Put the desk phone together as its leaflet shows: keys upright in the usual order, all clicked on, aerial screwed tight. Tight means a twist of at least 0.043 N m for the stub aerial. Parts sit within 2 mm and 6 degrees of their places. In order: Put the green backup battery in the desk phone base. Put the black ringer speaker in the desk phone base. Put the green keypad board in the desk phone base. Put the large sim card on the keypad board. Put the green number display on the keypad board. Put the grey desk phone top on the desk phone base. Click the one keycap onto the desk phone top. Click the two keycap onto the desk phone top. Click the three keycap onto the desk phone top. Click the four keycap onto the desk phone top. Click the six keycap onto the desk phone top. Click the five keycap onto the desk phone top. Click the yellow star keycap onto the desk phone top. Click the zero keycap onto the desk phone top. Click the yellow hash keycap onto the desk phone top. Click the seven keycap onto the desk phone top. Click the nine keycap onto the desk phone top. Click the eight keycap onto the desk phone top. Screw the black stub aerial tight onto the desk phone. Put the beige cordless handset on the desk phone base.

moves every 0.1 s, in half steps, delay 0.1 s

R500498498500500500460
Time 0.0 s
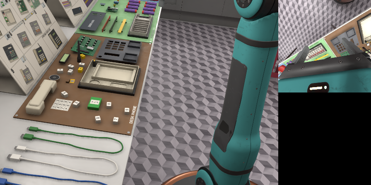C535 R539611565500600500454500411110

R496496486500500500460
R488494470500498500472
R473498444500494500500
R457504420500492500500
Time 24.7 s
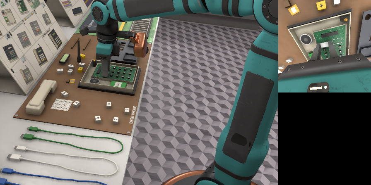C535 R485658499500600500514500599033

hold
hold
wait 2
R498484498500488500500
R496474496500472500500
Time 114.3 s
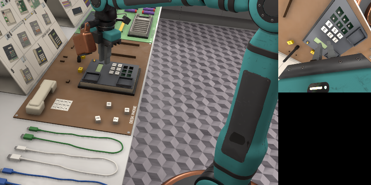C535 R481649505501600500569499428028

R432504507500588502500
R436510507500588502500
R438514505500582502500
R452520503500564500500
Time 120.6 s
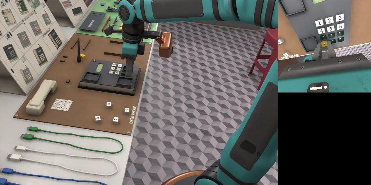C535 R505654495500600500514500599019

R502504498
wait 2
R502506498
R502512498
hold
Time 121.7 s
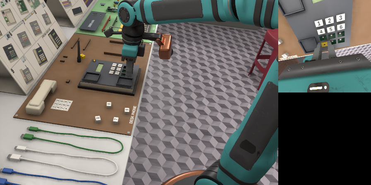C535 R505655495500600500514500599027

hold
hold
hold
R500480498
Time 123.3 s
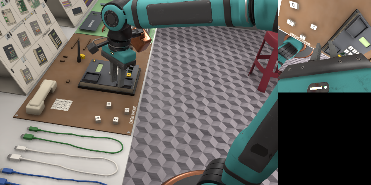C535 R495648468501600501428500569026

R469506416498418502500
R469508416498416500500
R469510416498418500500
R471512418498420500500
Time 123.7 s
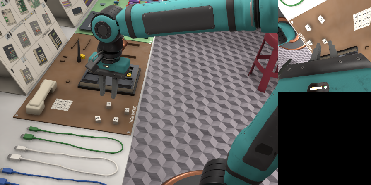C535 R488650450501600501401501515026

R473514426498426502500
R479518442498442502500
R486518460498460502500
R494514478
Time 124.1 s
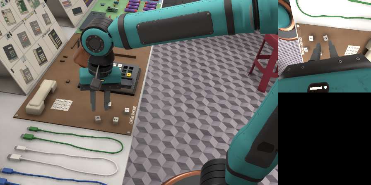C535 R484653439500600501403501475026

hold
R500500498500500500500
hold
hold
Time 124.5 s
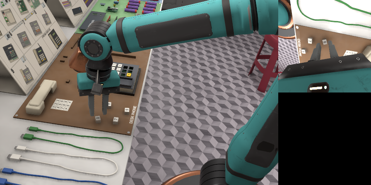C535 R484654438501600500404501472026

hold
hold
R502508500
R500518500
R500524500
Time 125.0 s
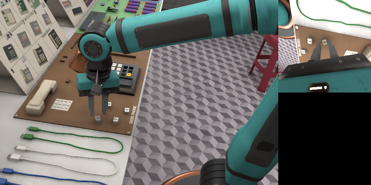C535 R484655438500600500404501472026

R502524500
R502516500500502502500
hold
hold
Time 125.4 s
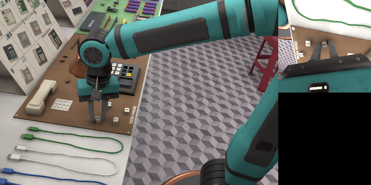C535 R483660438500600500404500473026

hold
R502498498500500500474
hold
hold
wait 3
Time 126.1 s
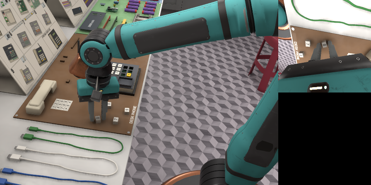C535 R483660438500600500404500473014

hold
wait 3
R504482506
R508464516500502500500
R516450542500508500500
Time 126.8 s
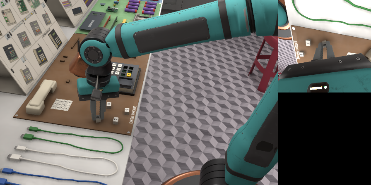C535 R484657439500600500404500473013

R527450568500514500500
R535456592500518500500
R539466604502518498500
R541476610502520498500
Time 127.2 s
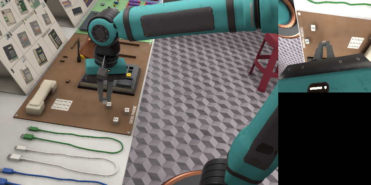C535 R489649454499600499401499483013

R543482612502520498500
R543488612502520500500
R543494612502520500500
R543498612502520498500
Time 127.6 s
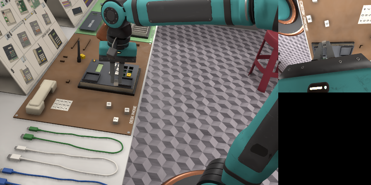C535 R497646475499600499400499496013

R543502612502520498500
R541510608502520498500
R537516600504520500500
R529520576504514500500
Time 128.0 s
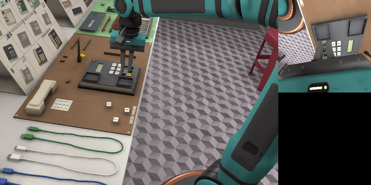C535 R504648495500600499400500510013

R521522550502508498500
R510516524502504498500
hold
hold
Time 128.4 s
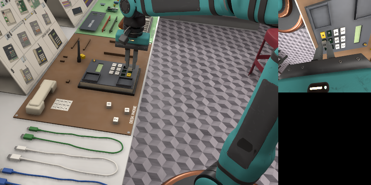C535 R506651502500600500401500514013

hold
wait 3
R502506500
R502514500
R502520500
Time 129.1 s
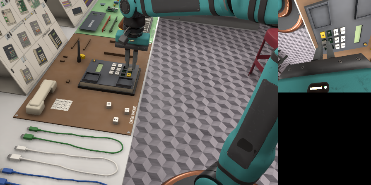C535 R506652502500600500401500514013

R500518500
R500512498
hold
R502500498
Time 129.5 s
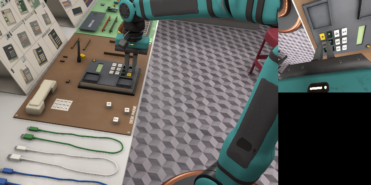C535 R506655502500600500401500514013

hold
hold
R502506498
R502510498
R502512498
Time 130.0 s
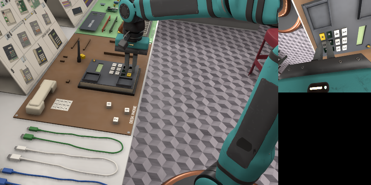C535 R506655502500600500401500514013

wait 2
R502504498
R502498498500500500510
R502498498500500500507
hold
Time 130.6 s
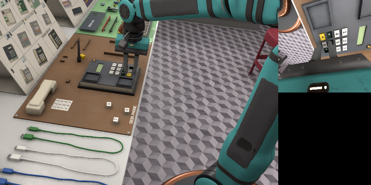C535 R506656502500600500401500514021

hold
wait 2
R494482504500502500500
R484468510500506500500
R460460524500514500500
